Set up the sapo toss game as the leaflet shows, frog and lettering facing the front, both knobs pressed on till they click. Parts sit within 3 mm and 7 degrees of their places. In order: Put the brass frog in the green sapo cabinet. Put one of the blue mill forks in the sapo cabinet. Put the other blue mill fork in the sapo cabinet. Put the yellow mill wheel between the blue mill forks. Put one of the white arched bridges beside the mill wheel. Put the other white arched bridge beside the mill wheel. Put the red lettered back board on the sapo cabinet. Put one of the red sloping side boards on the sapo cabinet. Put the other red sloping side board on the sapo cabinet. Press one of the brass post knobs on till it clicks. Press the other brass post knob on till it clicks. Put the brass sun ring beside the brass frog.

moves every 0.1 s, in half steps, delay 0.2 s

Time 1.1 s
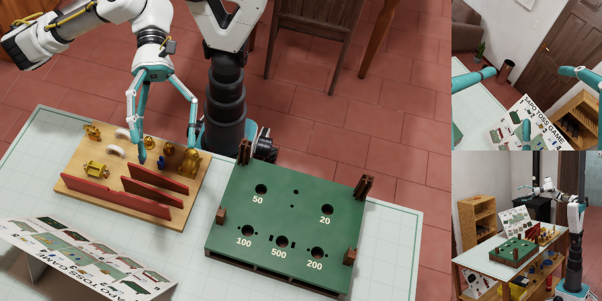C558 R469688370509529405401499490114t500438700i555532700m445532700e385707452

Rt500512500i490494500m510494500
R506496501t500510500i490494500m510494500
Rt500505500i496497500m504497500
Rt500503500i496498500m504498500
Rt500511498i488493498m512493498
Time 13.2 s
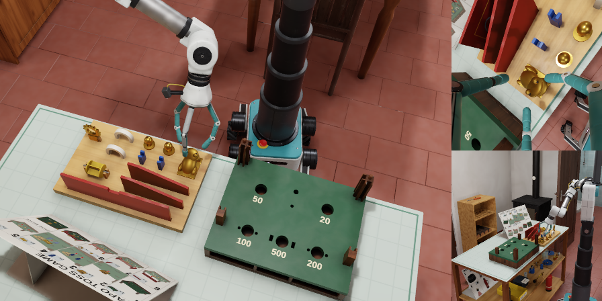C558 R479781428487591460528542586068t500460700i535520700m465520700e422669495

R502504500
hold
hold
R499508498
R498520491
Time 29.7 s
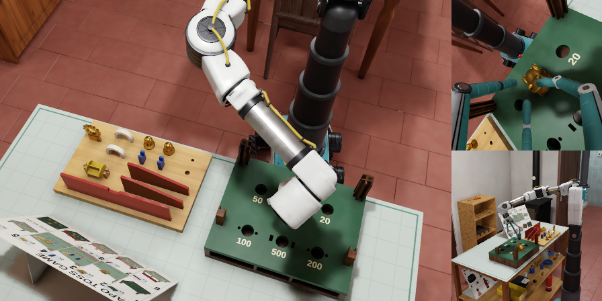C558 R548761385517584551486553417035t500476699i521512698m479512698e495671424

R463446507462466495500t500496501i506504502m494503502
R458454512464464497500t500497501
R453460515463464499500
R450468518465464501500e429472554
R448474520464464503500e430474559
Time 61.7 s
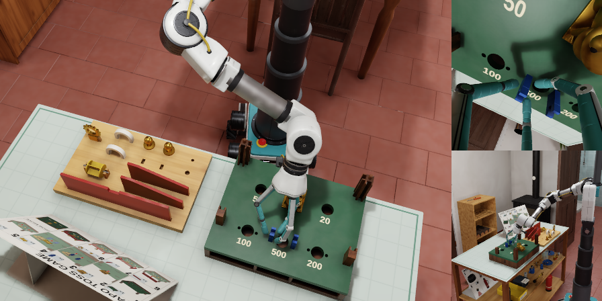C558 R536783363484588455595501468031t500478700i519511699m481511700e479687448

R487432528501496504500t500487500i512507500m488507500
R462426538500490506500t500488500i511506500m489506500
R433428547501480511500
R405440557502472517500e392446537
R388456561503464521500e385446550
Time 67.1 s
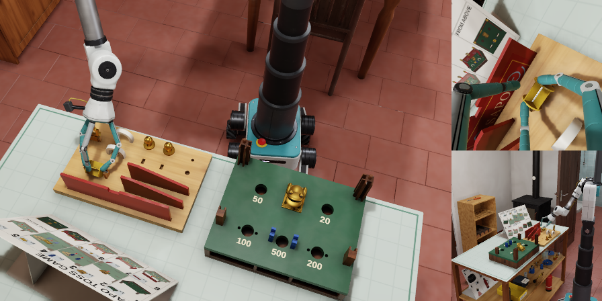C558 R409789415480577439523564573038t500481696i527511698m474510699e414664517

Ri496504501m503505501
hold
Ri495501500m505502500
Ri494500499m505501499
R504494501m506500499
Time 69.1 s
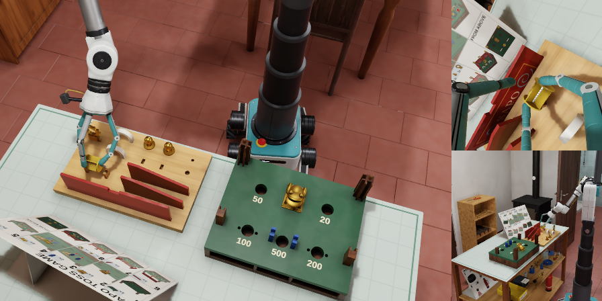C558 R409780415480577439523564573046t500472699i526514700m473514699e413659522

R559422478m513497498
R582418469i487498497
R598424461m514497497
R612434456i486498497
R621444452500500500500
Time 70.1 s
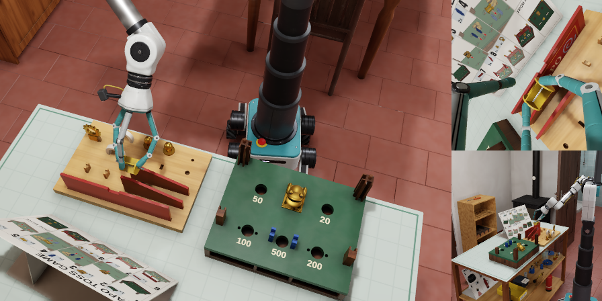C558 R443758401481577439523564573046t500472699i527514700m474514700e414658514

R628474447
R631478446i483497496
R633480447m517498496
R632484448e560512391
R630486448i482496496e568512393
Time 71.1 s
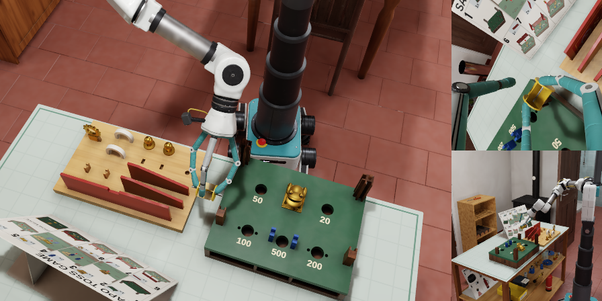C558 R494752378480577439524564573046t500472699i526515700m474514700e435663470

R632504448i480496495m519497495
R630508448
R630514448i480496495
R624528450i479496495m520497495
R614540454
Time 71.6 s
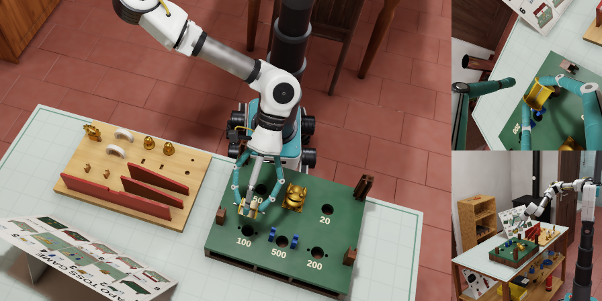C558 R520753367480577439525564572046t500472699i526514700m474514700e456668452

R593546465
R570542474m521497495
R543536486i478496495
R522528493
R508518500m522497495
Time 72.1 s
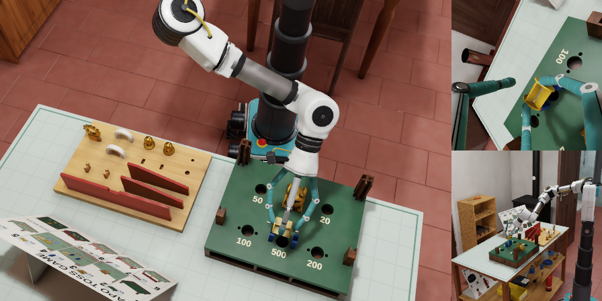C558 R540761359479577439525564572046t500472699i526515700m474514700e477675444

Ri477496494
hold
Rm523497494
Ri477495494
Ri476495494
hold
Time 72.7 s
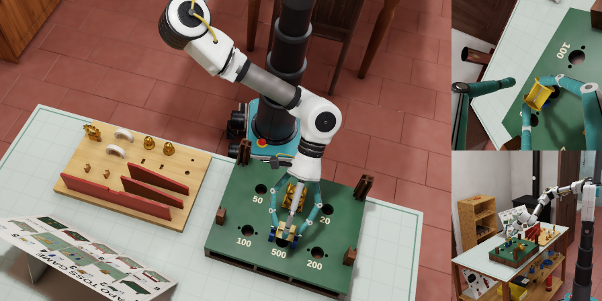C558 R541765358480577439525564572046t500472699i526514700m474514700e481677444

Rm524497494
R501498502
Ri475495494
Ri475495493
Rm525497493
hold
Ri474495493
Rm525496493
R501498502m526496493
R503502503500500502500
R503508503i473495493
R503514503e509502498
R502518500m527496493
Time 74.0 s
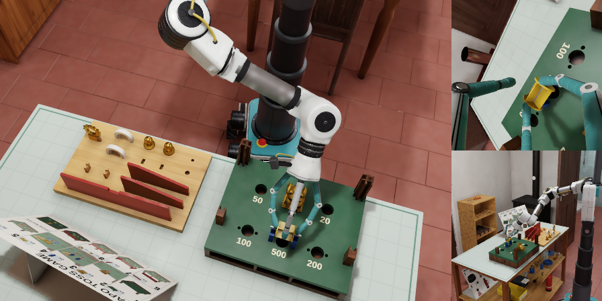C558 R541765359480576439525564572045t500472699i526514700m474515700e481677444

R502524500
R501530502i472495492
R503534503
R501530502m528496492
R503520503
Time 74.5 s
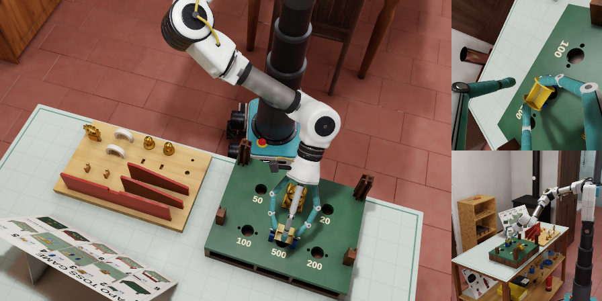C558 R541769358479576439525565572045t500472699i526514700m474515700e482679444

hold
Ri471495492m528495492
R501498502m529495492
hold
Rt500498500i472496492m528496492
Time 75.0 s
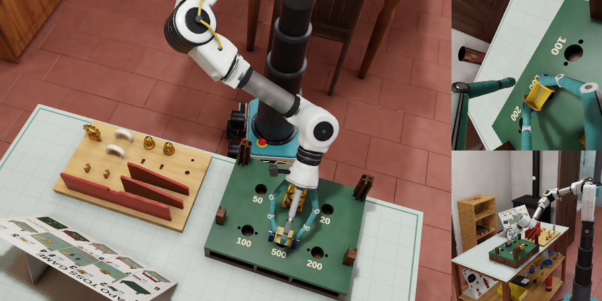C558 R541774359479576439524565572045t500472699i526514700m474515700e484682444

R502498500t500492500i477499493m522499493
Rt500487500i483502494m516503494
R500498498t500489500i486504495m514504495
Ri488503496m512504496
R500496500i490502497m510502497
R502494500i492502498m508502498
R502494500i494501499m507501499
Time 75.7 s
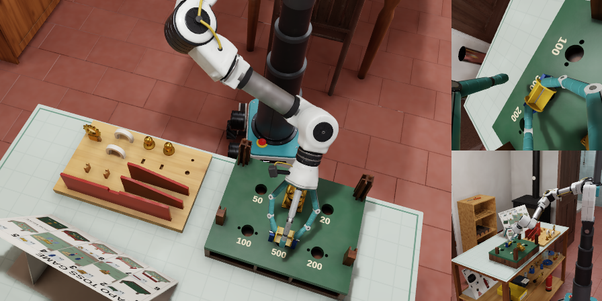C558 R541774358479576439525565572059t500458699i526519698m473520698e484682444

R502494499i496501499m505501499
Ri498501500m503500500
R500494498i499500500m502500500
Ri501500501m500500501
R500494500i502499501m498499501
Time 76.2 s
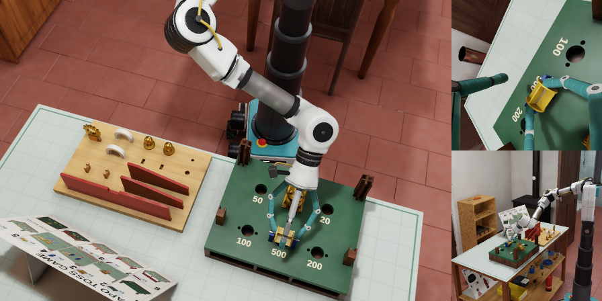C558 R541773358479576439525565572062t500458699i527522698m473522698e484681444

R500494500i504499501m497499501
Ri506499501m494499501
Ri506500501m494500501
Rm495500500
Ri502500500m497500500
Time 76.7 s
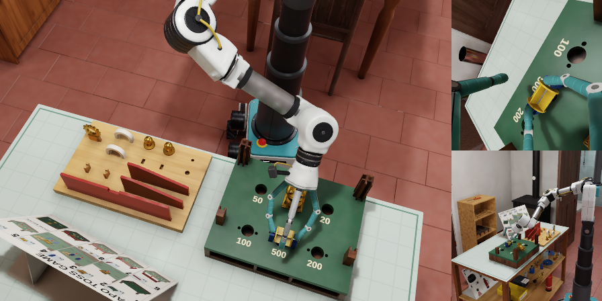C558 R541773357479576439525565572066t500458699i532521699m469521699e483681444

hold
R503490505i501500500
R505474512
R501460521500502498500t500504500i496498500m504498500
R488452530501510494500t500510500i491495500m509495500
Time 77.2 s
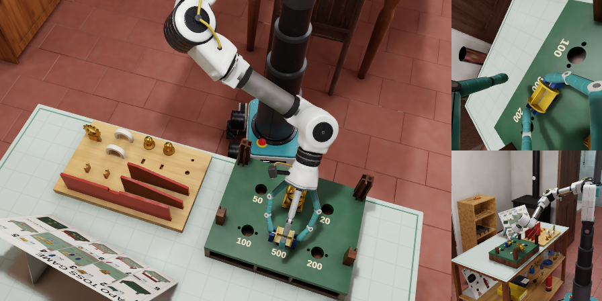C558 R541772357479576439524565572071t500458699i536521700m464521699e483681444

R473456541501518488500t500512500i489494500m510494500
R457464547501528480500t500512500i489494500m510494500
R449474547500534475500t500502499i497498499m503498499
R450484543500538473500t500507499i492495498m509495498
R455490538501540471500t500504500i497498500m503498500
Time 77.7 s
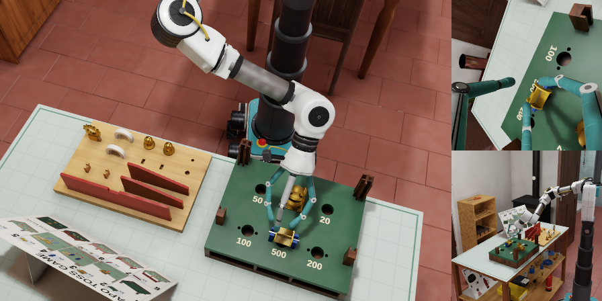C558 R536764364479578441537562569042t500473699i524514700m475514699e476678445

R458494535501542471500t500503501m503499501
R459496533501542471500t500502500i497498500m503498500e456508526
R459498533500542473500t500500501i500500501m500500501
R461498534500542473500t500500501i501501500m499500500
R459498533502544476500t500499500
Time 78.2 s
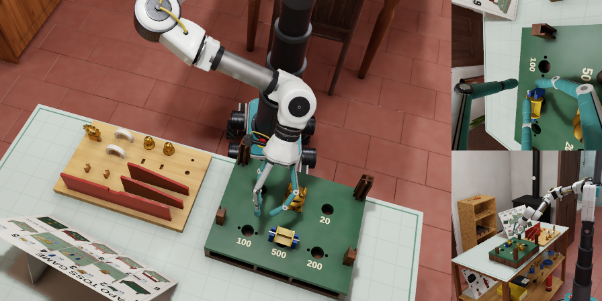C558 R527763372480583448566551555031t500477699i519510699m481511699e465680451

R459498533502544476500
R459500533502544476500
R456500534501544478500
R454500534501544478500
R456500536501544478500
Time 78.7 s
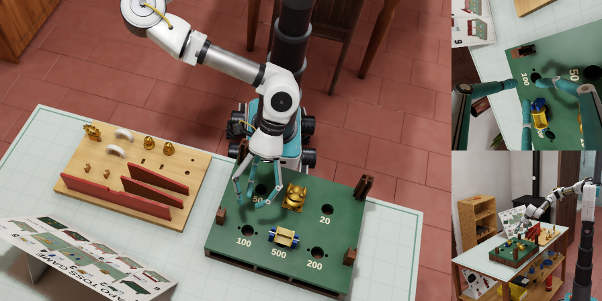C558 R518764378480587454587537532034t500476699i520512699m480512699e457682457

R454500534501546478500
R454500536501546480500
R454502536501546480500
R453502538500546482500
R454502536500546482500
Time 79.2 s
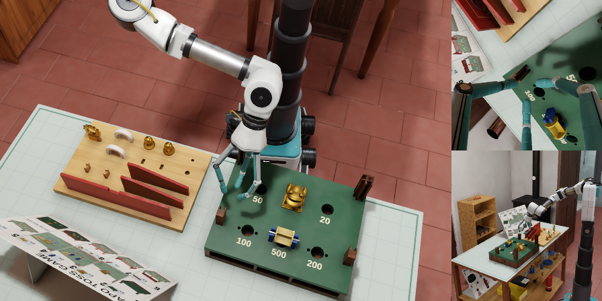C558 R508765386480590462597522503034t500476699i520512699m480512699e449685464

R452502537502548482500e464498536
R449504539502548482500
R449504539502548484500
R449504541502548484500
R449502541501548486500
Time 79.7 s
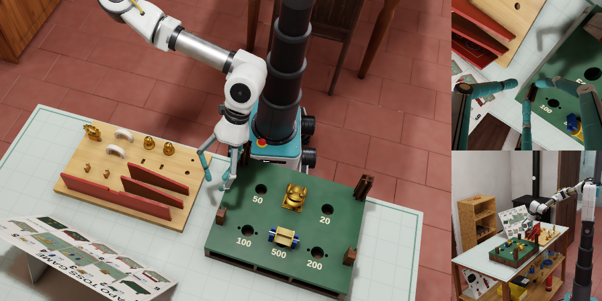C558 R498766393481593469595510471034t500476699i520512699m480512699e442685472

R446504542503548486500
R444506542503548486500
R444506542503548488500
R444506544501548488500
R441506545500548490500
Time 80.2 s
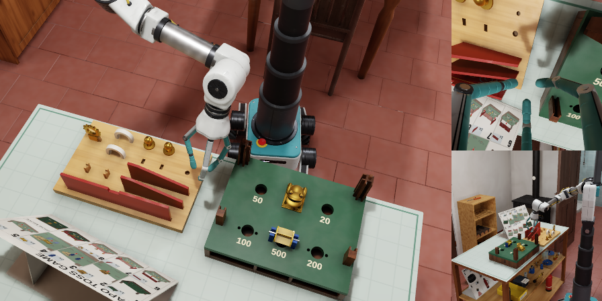C558 R487767402482596477581501441034t500476699i520512699m480512699e436685480

R441508545502548490500
R439508547502548490500
R437508546502550490500e466476547
R436508550502550490500
R434508551504550493500
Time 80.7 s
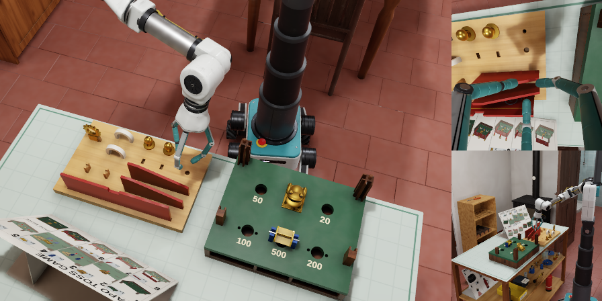C558 R475770411482597484557497418034t500476699i520512699m480512699e429684490

R431510553504550493500
R429512554503550495500
R426514556503550495500
R424514557503550497500
R421516561503550497500
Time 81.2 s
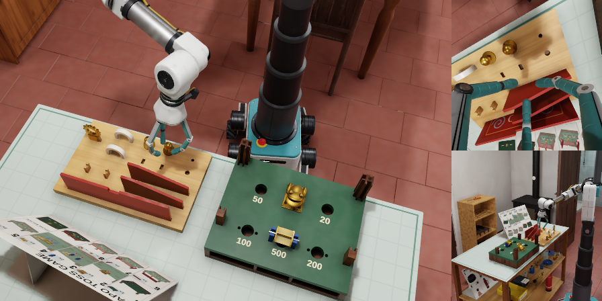C558 R461772422483598492525496403034t500476699i520512699m480512699e423679499

R416518564502550499500
R411522567502550499500
R409526568504548499500
R408534570504544499500
R414536565502536500500
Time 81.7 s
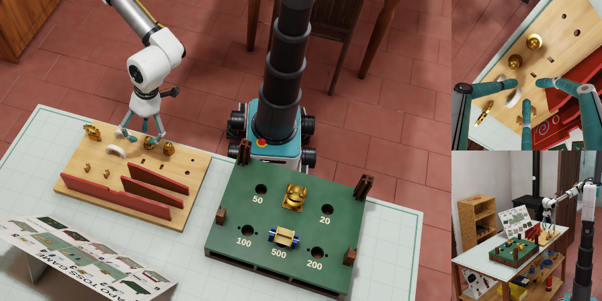C558 R444776434484599500490498401034t500476699i520512699m480512699e418674511

R429534554502526500500
R449526541
R471514524500508500500
R489506512
hold
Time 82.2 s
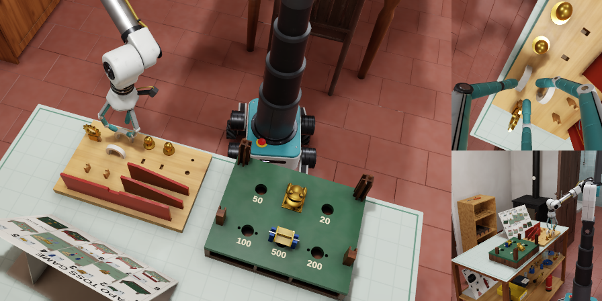C558 R429783445485599505470500405034t500476699i520512699m480512699e415668519

hold
hold
R502512500
R502526500t500503500i498499500m502499500
R502538500t500505500i496498500m504498500
R501540502t500505500i496498500
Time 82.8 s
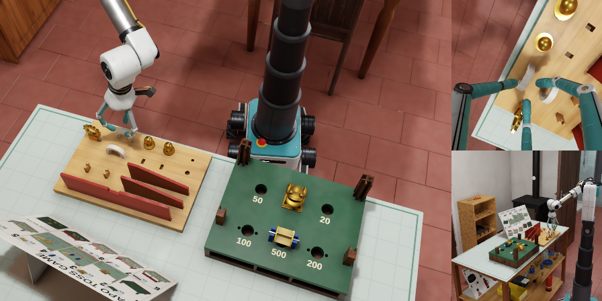C558 R428785446485599505469500405034t500476699i520512699m480512699e415668520

R501528502t500505500i496498500m504498500
Rt500505500i496498500m504498500
R502502500498498501500t500505500i496498500
R501500502t500499500i496497500m499500500
Rt500503499i498497499m503498499
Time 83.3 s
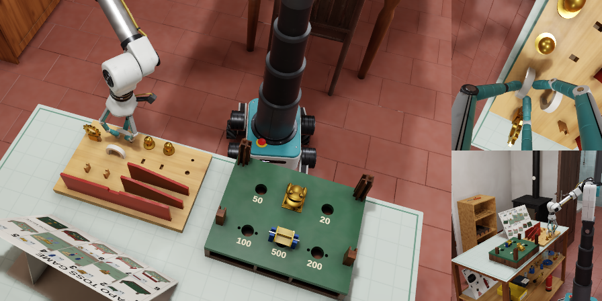C558 R427791446485599505469500405020t500484700i514509699m485509699e416672518

R501498502t500510496i492494496m510494496
Rt500516494i485490493m517490493
Rt500516495i484489493m515489494
Rt500516495i489488495m508489496
Rt500515495i493488496m505489497
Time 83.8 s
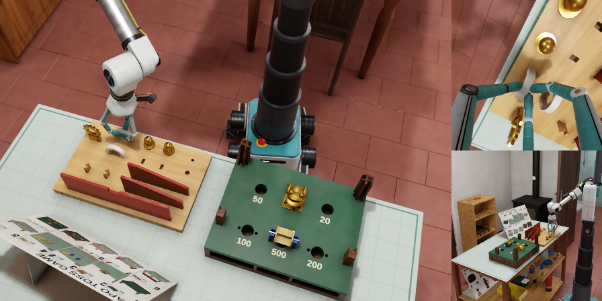C558 R427792446485599504470499405009t500486699i506508697m495508696e416672518

Ri494488496
Ri495488496m504489497
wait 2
R502484500i496487496m504488497
R502472500
R502458500t500516494m503488497
R503456503
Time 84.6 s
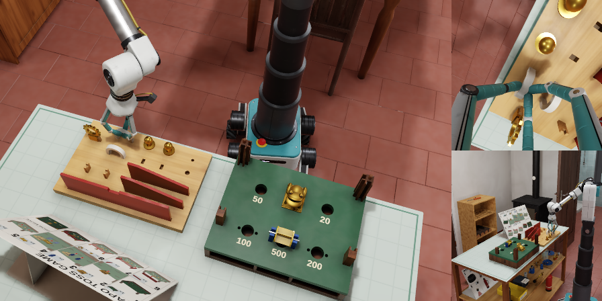C558 R427791446485599504470499405009t500485699i505506697m494506697e416672518

R503464503t500517494i497487497m502489497
hold
Ri498487497m501489498
hold
hold
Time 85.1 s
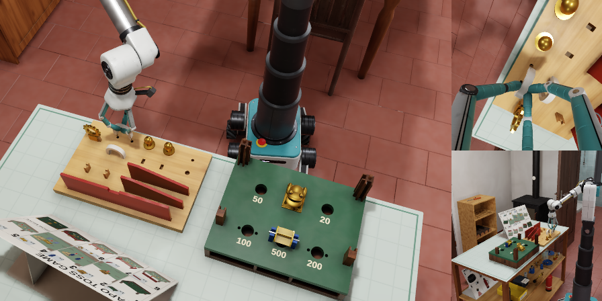C558 R427785446484599504470499405008t500484699i506505697m494505697e415668520

R512482493t500518494i499487497m500488498
R525466482
R547446462
R564432448502502500500e508510461
R580426433e514518444
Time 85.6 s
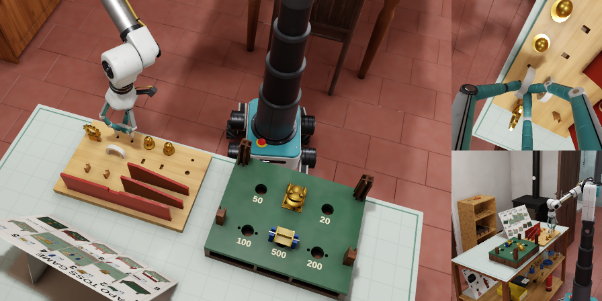C558 R429782444485599504470499405009t500484699i506505697m494505697e415668520

R591424426
R595428423502500500500
R598432421
R599434417502500500500
R599438416
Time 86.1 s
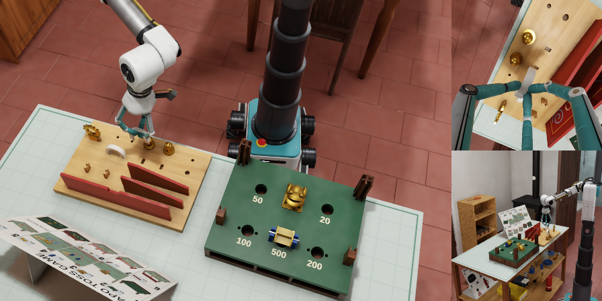C558 R445768431485599505469500405009t500484699i506505697m494505697e418672509

R601442416502502500500
R604444415
R604448415e563516394
R606452415502500500500
R606456413t500519493m499488498
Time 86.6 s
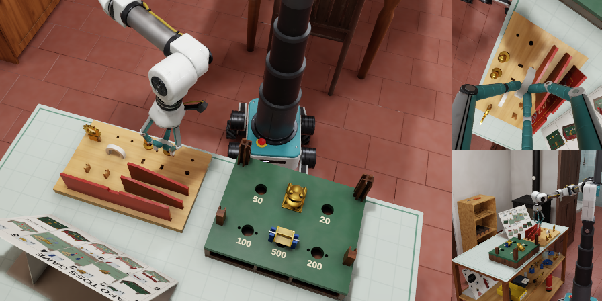C558 R465757413485599506468501405009t500484699i506505697m494505697e427679489

R606458413
R607464411
R609472412500500502500
R609480410
R609490412500502502500
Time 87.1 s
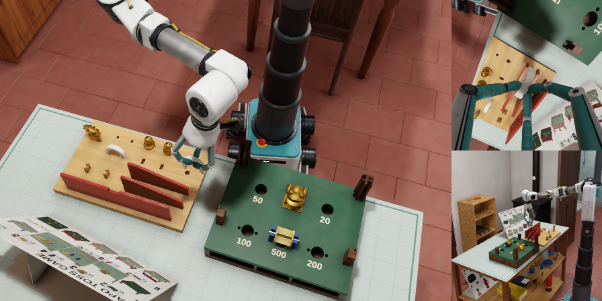C558 R486749395485599507468502405009t500484699i506505697m493505697e444681468

R609504412e619490418
R606518415500500500500
R600540420500500500500
R590562428
R572584442
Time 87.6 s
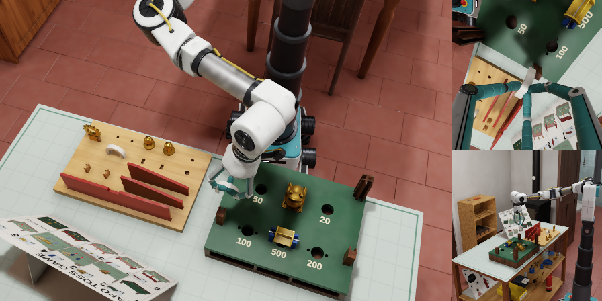C558 R507750377484598509467503406009t500484699i506505697m493505697e467681450

R554598456498500501500
R535592474
R520578486498500501500
R509556496
R504538501
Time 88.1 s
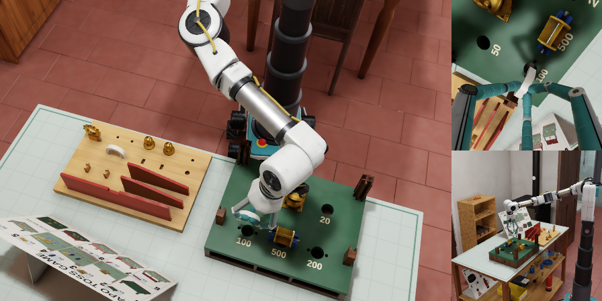C558 R520767366484598510467504406009t500484699i505505697m493505697e491684443

R502520500
R501508502
hold
hold
hold
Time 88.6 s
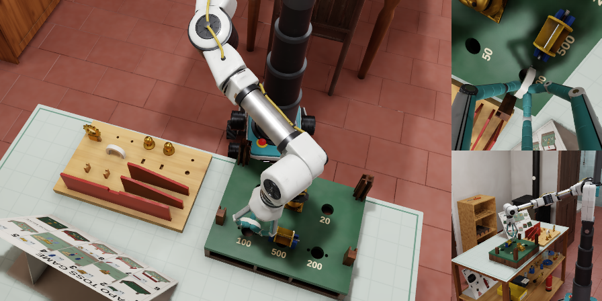C558 R520774366484598509467503406009t500484699i505505697m493505697e496686443

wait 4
R503496505
hold
hold
hold
R501498502502498500500
R501500502501496502500
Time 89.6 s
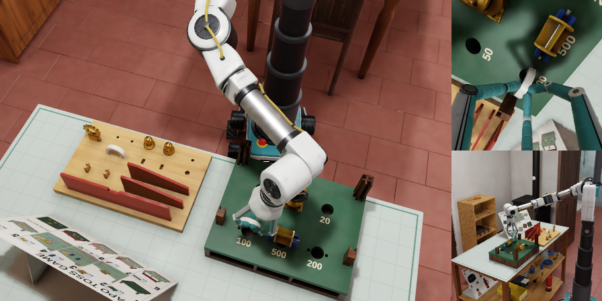C558 R520774366484598509467503406009t500484699i505505697m493505697e496687444

R501502502503496505500
R501504502503496505500
R503506503
R503508503
R503512505500498500500
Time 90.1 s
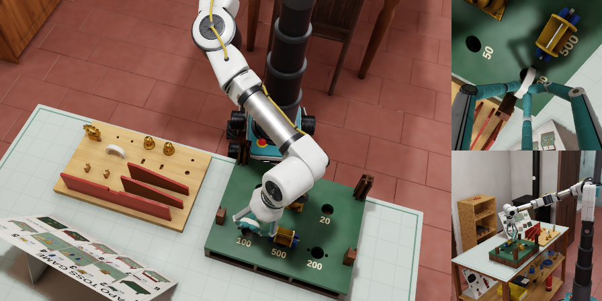C558 R520775366481598510469504405009t500484699i505505697m493505697e498686443

R501514504
R501514504
R501514502
hold
R503504503
